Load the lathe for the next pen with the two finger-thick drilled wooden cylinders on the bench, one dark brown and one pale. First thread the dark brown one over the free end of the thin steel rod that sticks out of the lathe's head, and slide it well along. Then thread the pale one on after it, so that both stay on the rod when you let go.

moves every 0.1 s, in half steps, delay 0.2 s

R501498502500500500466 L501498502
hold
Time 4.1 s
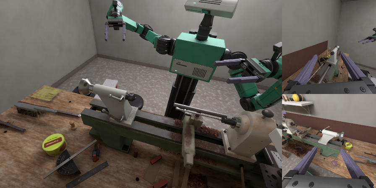C540 R469557426507550413400506496080e515568511 L573553349401507488487483598080e660612377

hold
L503500500
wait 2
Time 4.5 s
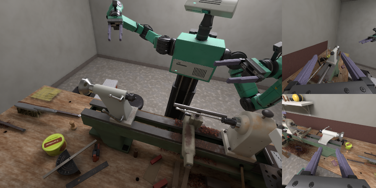C540 R469557426507550414400506496046e515568511 L573553349401507488487483598080e660612377

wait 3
R504498502
hold
R504498502
hold
hold
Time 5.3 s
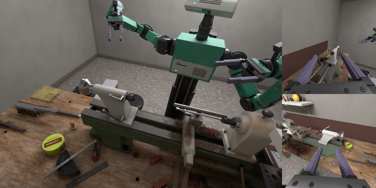C540 R469557426507550414400506496046e515568511 L573553349401507488487483598080e660612377

R505504493
R508512482499500498500e495516497
R516524467497502497500e490530495
R522534452
R528544438496502498500
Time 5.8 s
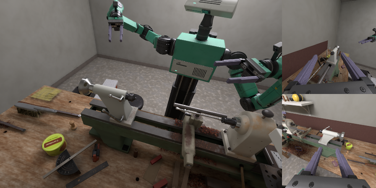C540 R470560424507549413400507496046e515572511 L573553349401507488487483598080e660612377

R532554430495504497500
R535560427495504497500
R538562428495504497500
R539564429496504498500
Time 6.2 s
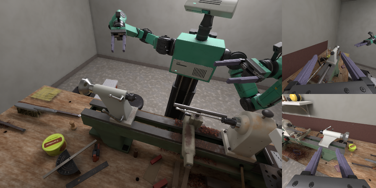C540 R476570409506547412400509498046e515575511 L573553349401507488487483598080e660612377

R540566433496504498500
R541568438494506500500
R541572440496506501500
R542574445496506501500
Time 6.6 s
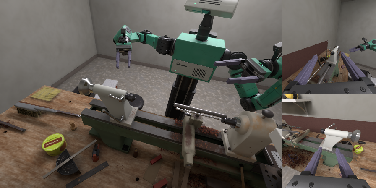C540 R485585393504543410401511501046e514576510 L573553349401507488487483598080e660612377

R545576451496506501500
R548580458496508501500
R548580466497508503500
R544568478497506503500
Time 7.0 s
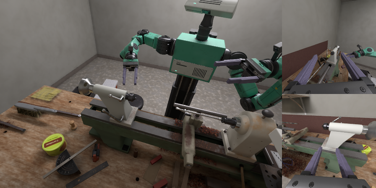C540 R493599382500540408401510504046e509574507 L573553349401507488487483598080e660612377

R539554484496504501500e434440436
R536548487496504501500
R541556486497506503500
R550570488497508505500
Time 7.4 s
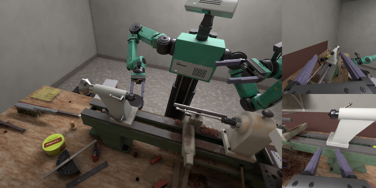C540 R503616375495537407401509509046e492562493 L573553348401507488487483598080e660612377

R558576484495508507500
R561576479495508507500
R564570473495510507500
R566564466495510507500
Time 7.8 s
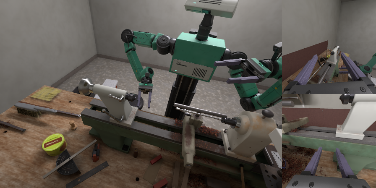C540 R515631372489533406401506513046e481577473 L573553349401507488487483598080e660612377

R558554463495508507500
R548542464497506505500
R538530470497504503500
R525518481498504501500
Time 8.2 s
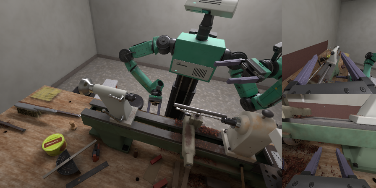C540 R527645364481529406402501520046e485597453 L573553348401507488487483598080e660612377

R513508491498502501500
hold
hold
hold
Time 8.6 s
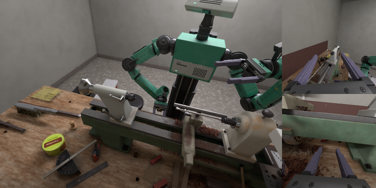C540 R532649360479527406402500522046e488602448 L574553348401507488487483598080e660612377

hold
R498498501
R497500503
R497500503
hold
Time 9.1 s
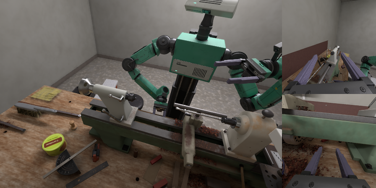C540 R532649360479527406402500522046e488602448 L573553348401507488487483598080e660612377

hold
R501496502
R500490506500502497500
R498482510500506494500
R500468516498510489500
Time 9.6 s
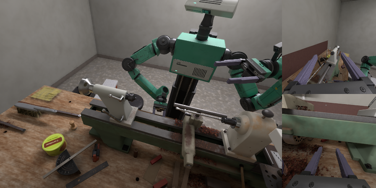C540 R532649360479527406402500522046e487602449 L573553349401507488487483598080e660612377

R500454518497514484500
R496440520497518479500e495492504
R496432517496522474500
R497428508498522473500
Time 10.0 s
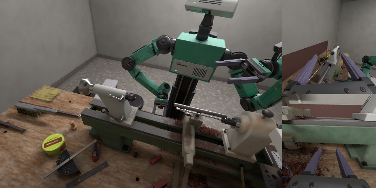C540 R531641363474529408405510530046e486601451 L573553349401507488487483598080e660612377

R496430498499522472500
R495432488498522470500
R497438481499520472500e514520477
R499446477499516474500e540556497
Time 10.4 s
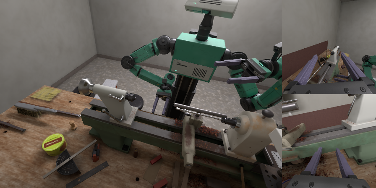C540 R530627364467534412414528543046e486601450 L573553349401507488487483598080e660612377

R496454477499516474500e558576503
R490458474499518474500e555558481
R491460468499520472500
R491464463499520472500
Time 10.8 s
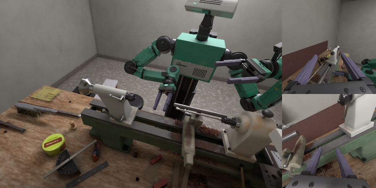C540 R529615359463542417429545554046e494611448 L573553348401507488487483598080e660612377

R490466461499520472500
R490468461501520470500
R491472463501520470500
R491474465499522472500
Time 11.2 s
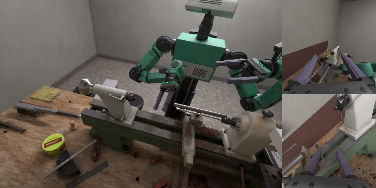C540 R527607349461552424452559565046e504616432 L573553348401507488487483598080e660612377

R491478465499522472500
R490482464501522470500
R488482465502522472500
R490484467502522472500
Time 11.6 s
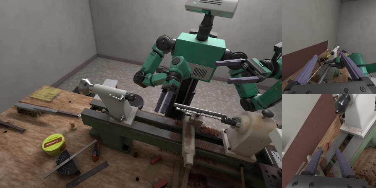C540 R525602341462561431478567571046e512614421 L574553349401507488487483598080e660612377

R490488467500522473500
R488490468500522473500
R488490471502524475500
R488492471502524475500
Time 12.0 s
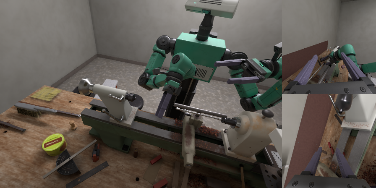C540 R523599332465571438505567574046e519610411 L574553348401507488487483598080e660612377

R488494471502524475500
R488494474503526476500
R486496475503526476500
R486498475503526476500
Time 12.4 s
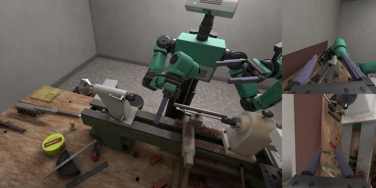C540 R520598326469578445529563572046e523606406 L574553348401507488487483598080e660612377

R485500476503528479500
R484502479503528479500
R483506483503528479500
R483508486504530480500
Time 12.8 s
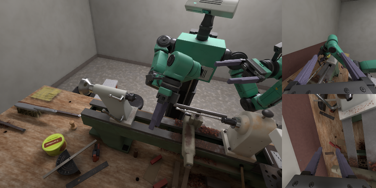C540 R517598319473586456557551564046e527596399 L574553348401507488487483598080e660612377

R481510487506530482500
R482512492506530482500
R482514497506530482500
R484516503505530485500
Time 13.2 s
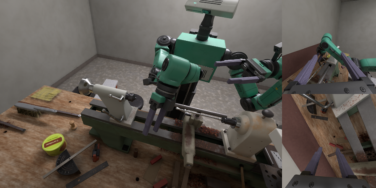C540 R513601315478591465577538551046e529589395 L574553348401507488487483598080e660612377

R484516506507532486500
R485516510507532486500
R488516513507532486500
R488518516508532488500
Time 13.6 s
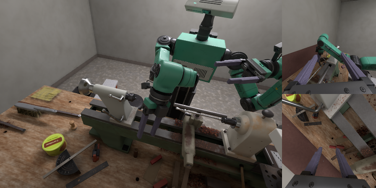C540 R510605315482595475591526532046e529584393 L574553348401507488487483598080e660612377

R488516516509532489500
R489516518508534491500
R489514518508534491500
R490514519509534492500
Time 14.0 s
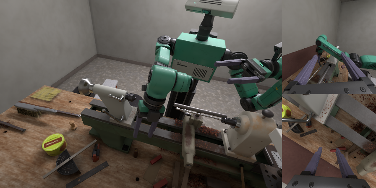C540 R507609318486598486598516510046e530580393 L574553348401507488487483598080e660612377

R491514521510532494500
R492512518509530495500
R493508517506526495500
R495506515505518496500
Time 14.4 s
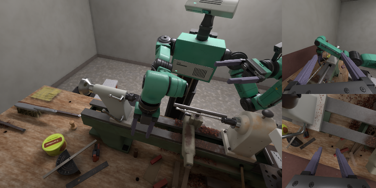C540 R505613321489599496598510485046e530574392 L574553348401507488487483598080e660612377

R496504511504512499500
R499502508
R500500506500502500500
hold
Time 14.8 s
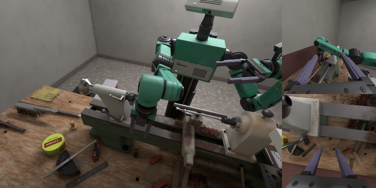C540 R504614323491600501596509473046e530571391 L574553348401507488487483598080e660612377

hold
hold
R501498507
R501500507
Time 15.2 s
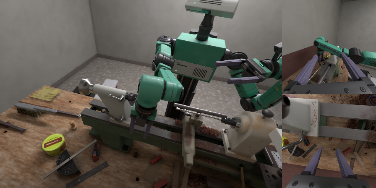C540 R504614323491600501596509473046e530570391 L574553348401507488487483598080e660612377

R498508507
R498520507499500498497
R500538506499500498497
R500556506
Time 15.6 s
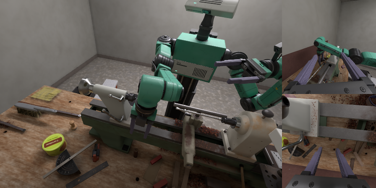C540 R504616323491600501596509473046e530574392 L574553348401507488487483598080e660612377

R498572507499500498500
R498582507
R497580505499500498500
R497572505497500500497
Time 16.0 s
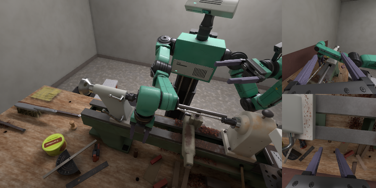C540 R504629323493600501596507473043e529583393 L574553348401507488487483598080e660612377

R498564507
R498554507499500498500
R498542504
R498534504
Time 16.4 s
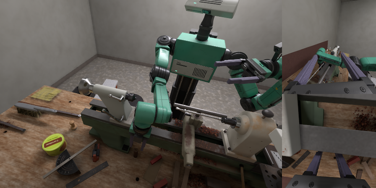C540 R504644324493600500596507473040e530588395 L574553348401507488487483598080e660612377

R498526504
R498520504498500501490
R500514506
R500508506
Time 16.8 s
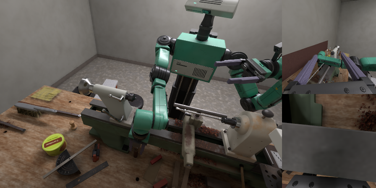C540 R503653324493600500596506473040e530587394 L574553348401507488487483598080e660612377

R498502504
hold
hold
R501498507499500498488
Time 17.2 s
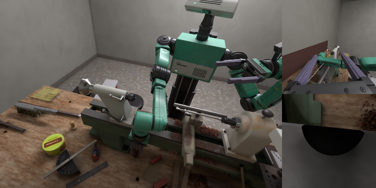C540 R503655324493600499596507473030e530587394 L574553348401507488487483598080e660612377

R501498507
R500498506500500500494
hold
hold
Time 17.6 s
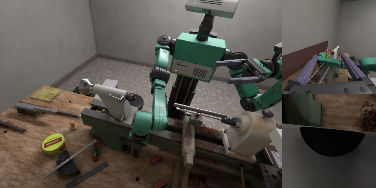C540 R503655324494600499596506473021e530588394 L574553348401507488487483598080e660612377

hold
hold
R501488504500500500490
R500480506
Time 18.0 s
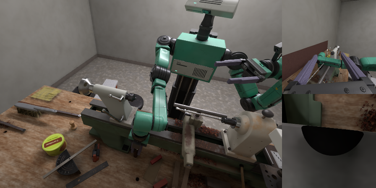C540 R503655324493600499596506473021e530587394 L574553348401507488487483598080e660612377

R500482506e490510506
Re481512509
Re475510508
Re473506508
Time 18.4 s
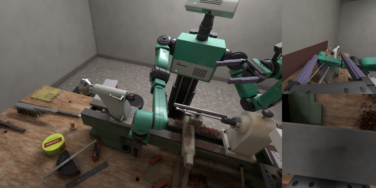C540 R503652324493600499596507473020e528589395 L574553348401507488487483598080e660612377

Re473500508
Re471494506
Re473490505
Re474484504
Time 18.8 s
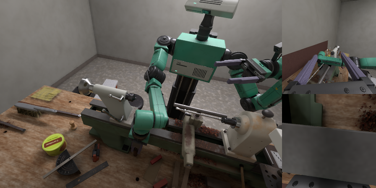C540 R503652324493600500596507473020e521590398 L574553348401507488487483598080e660612377

R500498503e477478504
Re480476501
Re482472500
Re486470499
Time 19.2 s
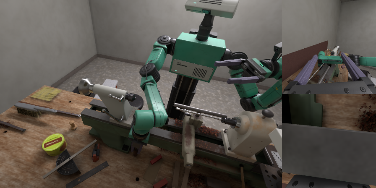C540 R503652324493600499596507473020e517588398 L574553348401507488487483598080e660612377

Re492470497
Re496468495
Re500468494
R502498506e505468493
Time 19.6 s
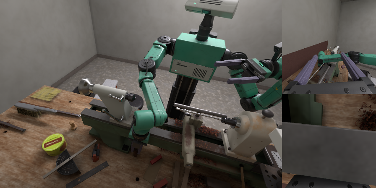C540 R503652324493600499596507472020e513580398 L574553348401507488487483598080e660612377

R502478506e499466498
R500450506e490464504
R501424507502500496500e488460505
R502404509501500492500
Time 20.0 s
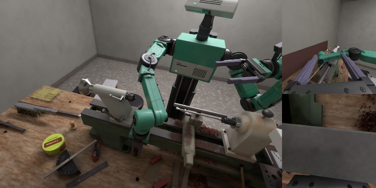C540 R503649324493600499596507472020e511572398 L574553348401507488487483598080e660612377

R505396509502500490500
R505394509503500492500
R504396505502496496500
R503402503500490497500
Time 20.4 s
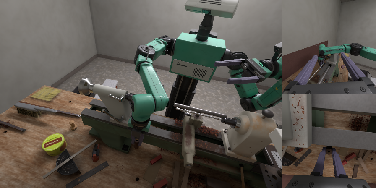C540 R504628325498600500596501472020e509562400 L573553349401507488487483598080e660612377

R502416506500482500500
R504436507500474500500
R505458509500468500500e514480498
R505478512500464500500e500486503
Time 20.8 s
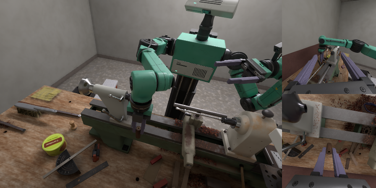C540 R504610325500600500598500480020e511557399 L574553348401507488487483598080e660612377

R505492515500462500500e486492512
R506498519500462500500
R507498523500462500500
R508498525500462500500
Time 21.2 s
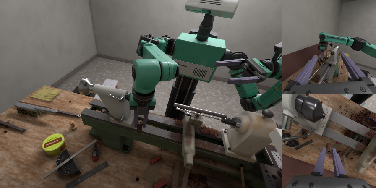C540 R506604327500600500599500510020e508553402 L574553348401507488487483598080e660612377

R510500526500462500500
R511500528502462499500
R512498529502462499500
R512498529500462500500
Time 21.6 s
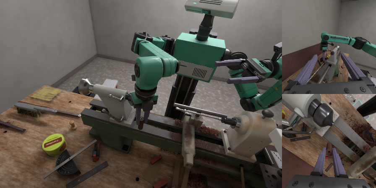C540 R508604331499600500592501539020e502552406 L574553349401507488487483598080e660612377

R511498531500462500500
R511500531502462499500
R511500531502462499500e485496519
R512498529500464500500
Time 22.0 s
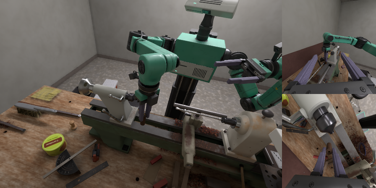C540 R510604337499600500577501564020e497552411 L574553348401507488487483598080e660612377

R512498529500464500500
R511500531502462499500e487494519
R511502531502462499500
R511502528500462500500
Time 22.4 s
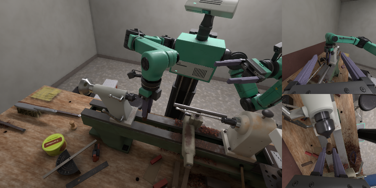C540 R513605343500600500555500583020e493551416 L574553348401507488487483598080e660612377

R510504526500462500500
R510504526500462500500
R507506523500462500500
R507506520502462499500
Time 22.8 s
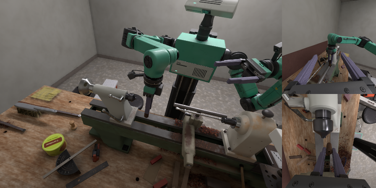C540 R515606349500600500529500596020e490552420 L574553348401507488487483598080e660612377

R506506516502464499500
R505504515500468500500e497498505
R504502510500476500500
R504500507500484500500
